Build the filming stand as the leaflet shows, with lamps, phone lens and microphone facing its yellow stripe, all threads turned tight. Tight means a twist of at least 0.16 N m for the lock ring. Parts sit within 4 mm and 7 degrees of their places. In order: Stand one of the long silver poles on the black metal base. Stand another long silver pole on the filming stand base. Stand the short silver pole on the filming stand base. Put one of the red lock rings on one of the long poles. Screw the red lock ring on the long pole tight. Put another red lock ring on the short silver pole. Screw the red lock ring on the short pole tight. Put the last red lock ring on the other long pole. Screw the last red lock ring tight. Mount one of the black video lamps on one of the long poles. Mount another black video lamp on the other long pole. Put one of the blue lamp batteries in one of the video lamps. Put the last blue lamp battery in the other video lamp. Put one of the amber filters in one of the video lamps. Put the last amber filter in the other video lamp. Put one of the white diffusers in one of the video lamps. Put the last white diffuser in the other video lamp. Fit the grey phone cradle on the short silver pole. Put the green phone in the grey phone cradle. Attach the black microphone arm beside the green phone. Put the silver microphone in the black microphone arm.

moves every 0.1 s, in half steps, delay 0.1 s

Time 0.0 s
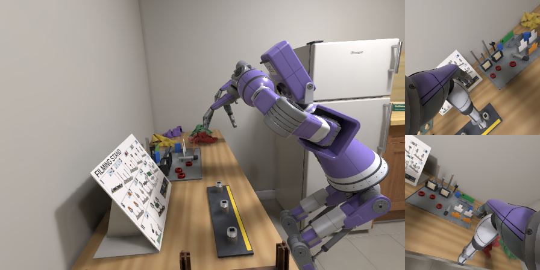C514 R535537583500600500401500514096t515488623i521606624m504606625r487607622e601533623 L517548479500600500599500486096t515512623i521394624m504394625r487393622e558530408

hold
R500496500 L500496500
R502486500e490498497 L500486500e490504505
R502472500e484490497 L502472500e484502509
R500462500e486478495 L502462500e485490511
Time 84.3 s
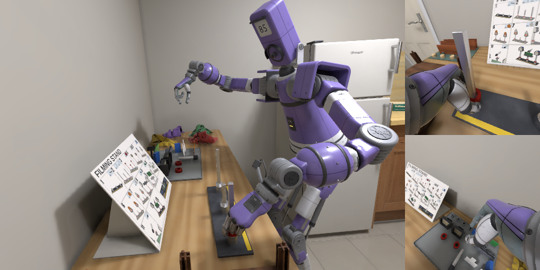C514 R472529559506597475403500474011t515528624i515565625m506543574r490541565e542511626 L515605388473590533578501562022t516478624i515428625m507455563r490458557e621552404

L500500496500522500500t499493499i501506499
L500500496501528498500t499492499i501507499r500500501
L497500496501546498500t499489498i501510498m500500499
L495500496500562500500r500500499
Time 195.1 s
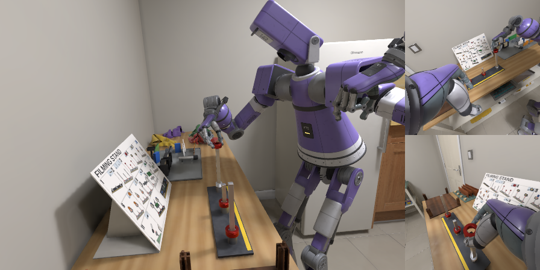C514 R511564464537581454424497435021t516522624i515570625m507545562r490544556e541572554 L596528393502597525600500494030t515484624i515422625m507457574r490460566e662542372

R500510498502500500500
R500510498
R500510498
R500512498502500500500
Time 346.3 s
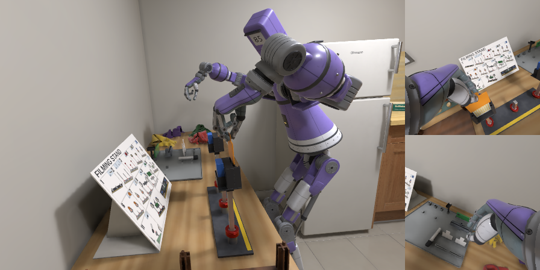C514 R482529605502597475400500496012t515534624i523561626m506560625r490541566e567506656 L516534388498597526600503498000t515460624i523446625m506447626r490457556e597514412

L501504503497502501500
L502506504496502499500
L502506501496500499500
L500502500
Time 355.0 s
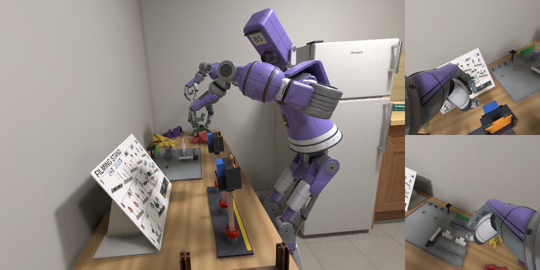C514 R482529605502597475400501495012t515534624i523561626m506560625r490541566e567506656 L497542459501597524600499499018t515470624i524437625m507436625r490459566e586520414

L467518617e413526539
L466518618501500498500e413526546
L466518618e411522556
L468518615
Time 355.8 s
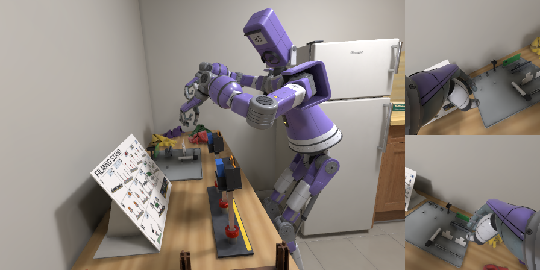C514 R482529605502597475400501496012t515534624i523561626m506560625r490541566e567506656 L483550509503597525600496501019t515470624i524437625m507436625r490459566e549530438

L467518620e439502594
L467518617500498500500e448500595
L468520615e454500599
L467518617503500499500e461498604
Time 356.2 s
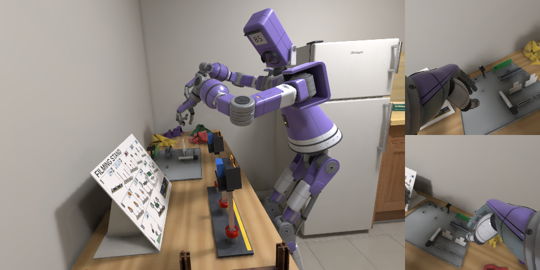C514 R482529605502597475400501496012t515534624i523561626m506560625r490541566e567506656 L476554534504597524600495502019t515470624i524437625m507436625r490459566e536531458

L466516618503500499500e469496609
L467518617e477492612
L467522612500498500500
L470530605e493484605
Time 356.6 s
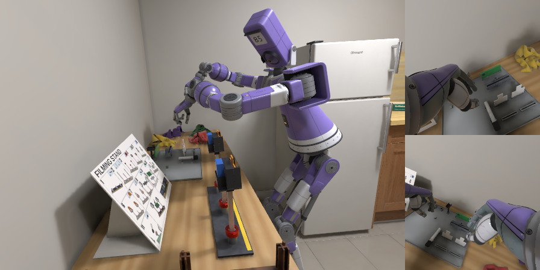C514 R482529605502597475400500496012t515534624i523561626m506560625r490541566e567506656 L469557560505597525600494502019t515470624i524437625m507436625r490459566e529529481

L475540586e500478584
L478550570e505480570
L484562550e507490552
L489574531e506502535
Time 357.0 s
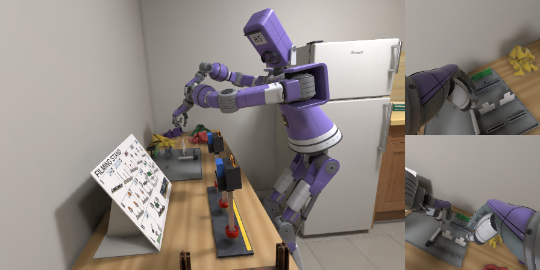C514 R482529605502597475400500496012t515534624i523561626m506560625r490541566e567506656 L465566577506597525600494502019t515470624i524437625m507436625r490459566e529525501

L492586512e505518518
L496590502503498499500e508532510
L499578497
L499558497
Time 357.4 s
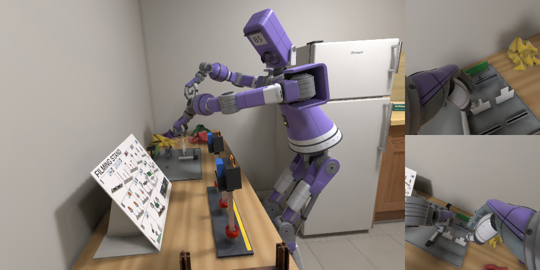C514 R482529605502597475400501495012t515534624i523561626m506560625r490541566e567506656 L463584580506596526600493503019t515470624i524437625m507436625r490459566e530528507

L500532500
L500512500
hold
hold
L496512499499500497500
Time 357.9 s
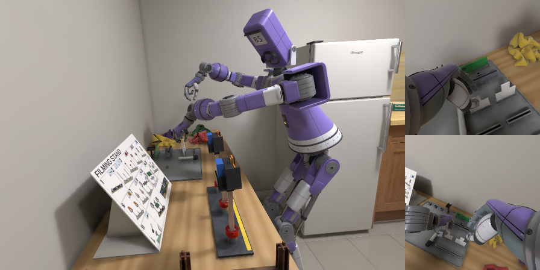C514 R482529605502597475400500495012t515534624i523561626m506560625r490541566e567506656 L463590580505596526600494503019t515470624i524437625m507436625r490459566e531533508

L491522499500500493500
L493528500500500493500
L497526501
L500516500
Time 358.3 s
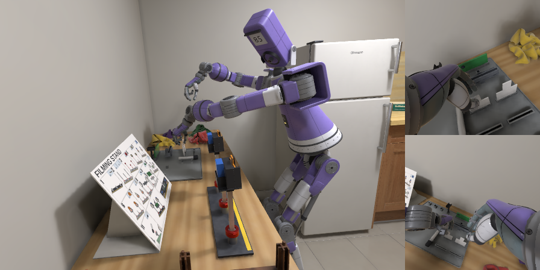C514 R482529605502597475400501496012t515534624i523561626m506560625r490541566e567506656 L462594580509596526599490503019t515470624i524437625m507436625r490459566e533534512

L500506500
hold
Lt500497500i500501500m500503500
Lt500495500i500503500m500505500
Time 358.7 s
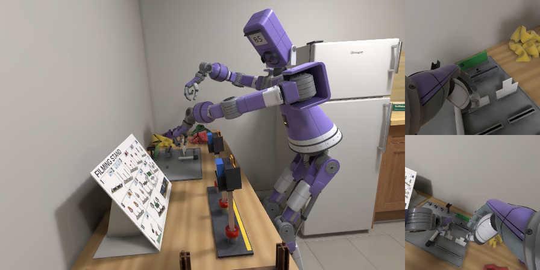C514 R482529605502597475400501495012t515534624i523561626m506560625r490541566e567506656 L462596580509596526599490503019t515470624i524437625m507436625r490459566e533535513

Lt500495500m500505500
Lt500496500i500504500m500505500
Lt500496500i500504500m500505500
Lt500496500m500505500
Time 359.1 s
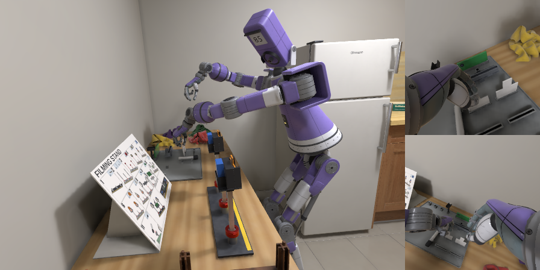C514 R482529605502597475400501495012t515534624i523561626m506560625r490541566e567506656 L462596580509596526599490503009t515465624i524440625m507442625r490459566e533535513

Lt500496500i500504500m500506500
Lt500496500i500504500
Lt500501500m499501500
Li500504500m499500499
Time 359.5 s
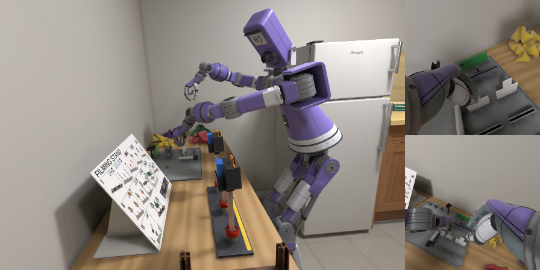C514 R482529605502597475400501495012t515534624i523561626m506560625r490541566e567506656 L462596580509596526599490503002t515462625i524444625m507447626r490459566e533535513

Lt500498499m499502499
Lt500492498i500501499m500504498r500500499
Lt501487497i499502499m500507498r500500497
Lt501486496i499503498m500507497
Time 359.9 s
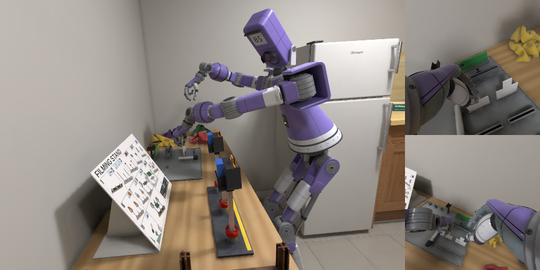C514 R482529605502597475400501495012t515534624i523561626m506560625r490541566e567506656 L462596580509596526599490503000t515462625i524447625m506447626r490459566e533535513

Li499504498m499508496r500500497
L500492500r500500497
L500484500
L500470500r500500497
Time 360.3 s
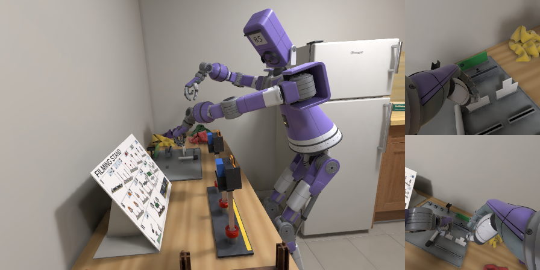C514 R482529605502597475400501495012t515534624i523561626m506560625r490541566e567506656 L462595580509596526599490503000t515461625i524447625m506447626r490459562e533535513

L500464500
L498474499r500499497
L500492500
hold
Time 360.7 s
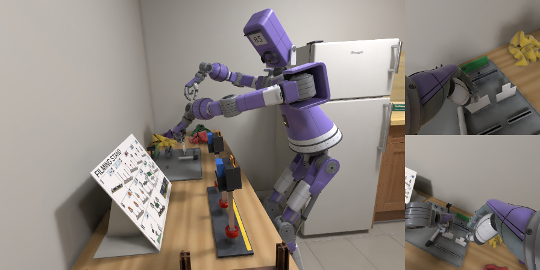C514 R482529605502597475400500495012t515534624i523561626m506560625r490541566e567506656 L462589580509596526599490503000t515460625i524446625m506448626r490459559e532532511

Lr500499498
L500496500
L500472500
L500442500
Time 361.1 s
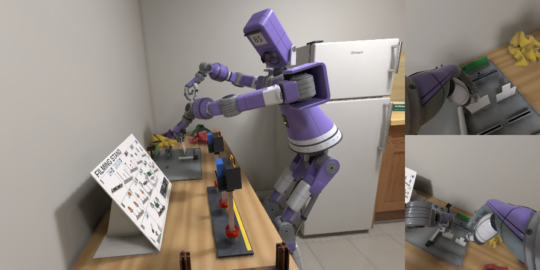C514 R482529605502597475400501495012t515534624i523561626m506560625r490541566e567506656 L462589580509596526599490503000t515460625i524446625m506448626r490458556e532532511

L500408500e489448488
L500386500e489434488
L501380496e490432489
L503394488e492434483
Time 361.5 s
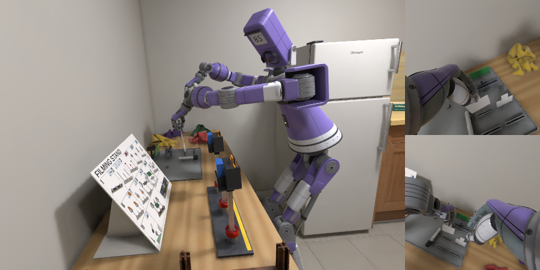C514 R482529605502597475400500495012t515534624i523561626m506560625r490541566e567506656 L462568580509596526599490503000t515460625i524446625m506448626r490458556e530522508

L508400474e492436468
L513416458e492450450
L518428440
L521442423
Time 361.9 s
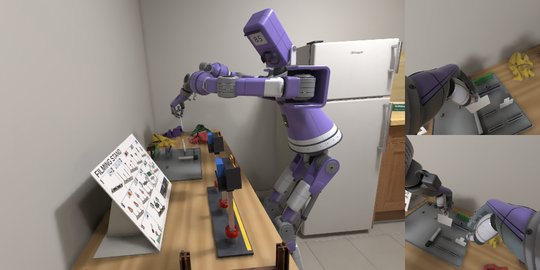C514 R482529605502597475400501495012t515534624i523561626m506560625r490541566e567506656 L464548573509596526599490503000t515460625i524446625m506448626r490458556e528510501

L526450405500502500500
L532464389
L534474382
L534480382
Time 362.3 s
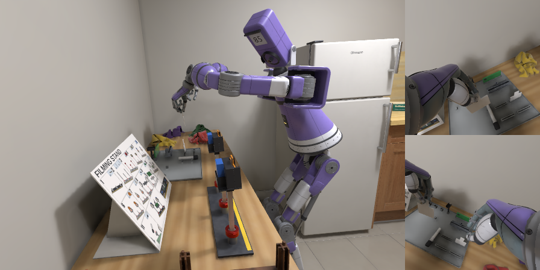C514 R482529605502597475400500495012t515534624i523561626m506560625r490541566e567506656 L470539553508596526600491502000t515460625i524446625m506448626r490458556e528506480

L535482377500502500500
L535484377
L536484380e551502400
L535482377e561496403
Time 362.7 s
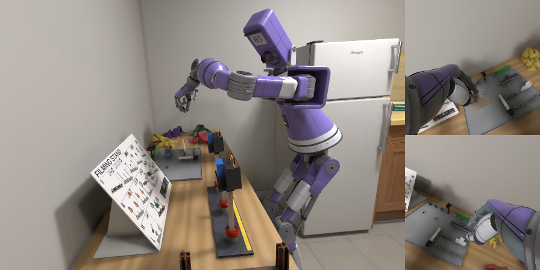C514 R482529605502597475400501495012t515534624i523561626m506560625r490541566e567506656 L478535527507596526600492502000t515460625i524446625m506448626r490458556e536507456

L533484380498502499500
L533484380
L535486377
L535480377500500500500
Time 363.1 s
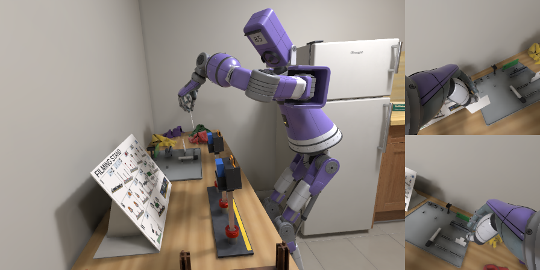C514 R482529605502597475400501495012t515534624i523561626m506560625r490541566e567506656 L485531501508596525600492501000t515460625i524446625m506448626r490458556e549508436

L536482380
L534482382500502500500e580500447
L533480380e580498454
L534480382
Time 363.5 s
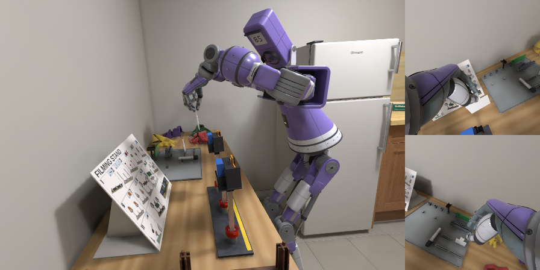C514 R482529605502597475400501495012t515534624i523561626m506560625r490541566e567506656 L492527476507596526600493500000t515460625i524446625m506448626r490458556e566509423

L534482382499500502500
L534484379
L534482379
L534480379500502500500
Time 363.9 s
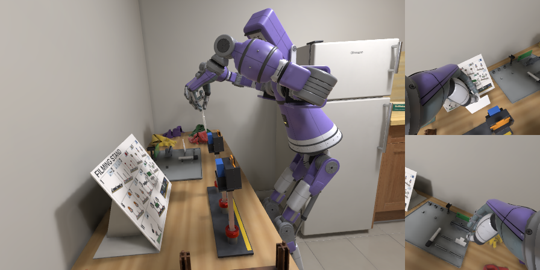C514 R482529605502597475400501495012t515534624i523561626m506560625r490541566e567506656 L499523450506597525600494500000t515460625i524446625m506448626r490458556e582510416

L536480380
L537482378
L534482382499500502500
L533482380
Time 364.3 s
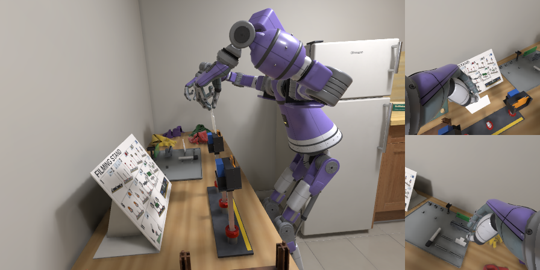C514 R482529605502597475400500495012t515534624i523561626m506560625r490541566e567506656 L507519425506596526600494499000t515460625i524446625m506448626r490458556e590510413

L533480380
L533484383i499504499m500509496r500499499e486484503
L530496395497502501500
L525508411
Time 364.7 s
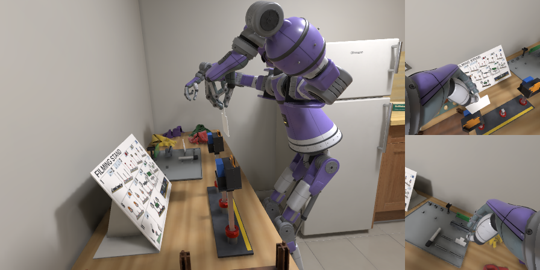C514 R482529605501597475400500495012t515534624i523561626m506560625r490541566e567506656 L514515399505596526600495499000t515461625i524446625m507448626r490457556e590508413

L516538439
L509560468
L503564488
L502554497
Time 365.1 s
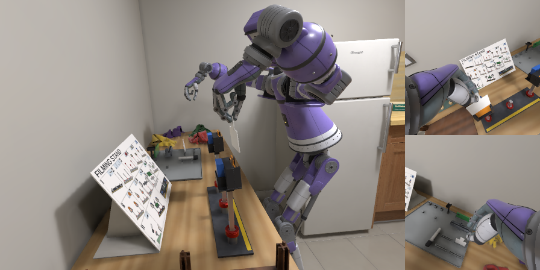C514 R482529605502597475400501495012t515534624i523561626m506560625r490541566e567505656 L517524388505597525600495498000t516461625i524446625m508449626r490457555e590509414

L500532500
hold
hold
hold
L499500502501504503500
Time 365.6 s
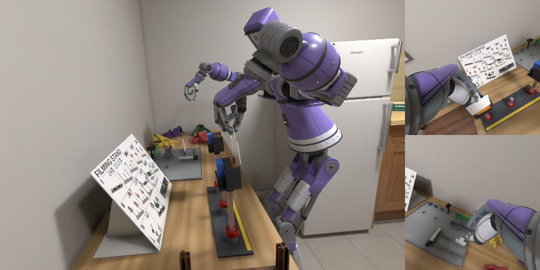C514 R482529605502597475400501495012t515534624i523561626m506560625r490541566e567505656 L517530388505597525600495498000t516461625i524446625m508449626r490457555e593511413

L499502502501508506500
L500502500501508506500
L500502500501508506500
hold
